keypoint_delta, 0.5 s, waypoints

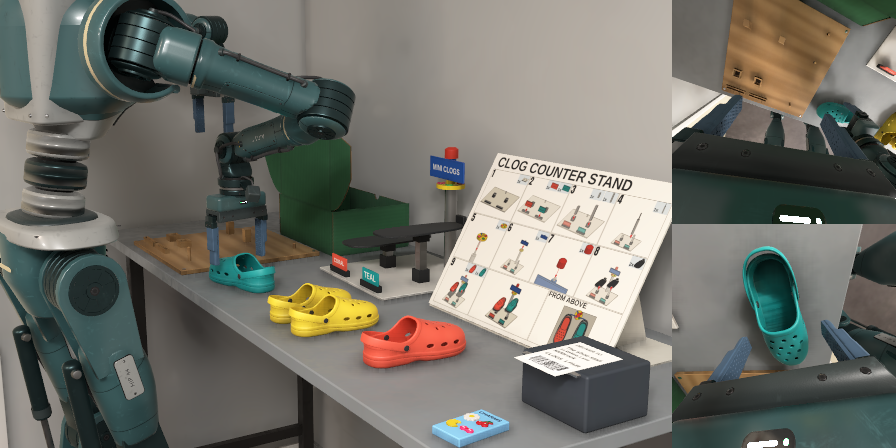R -196 435 1771, 0 100 0, -75 0 -66, 98. L -265 216 2011, 1 100 1, 61 0 -79, 110. Base. Camera 1294, 0 21 98, 100 1 0

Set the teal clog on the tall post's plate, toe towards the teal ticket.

R500536500501500501501501501 L500500500 B500500500
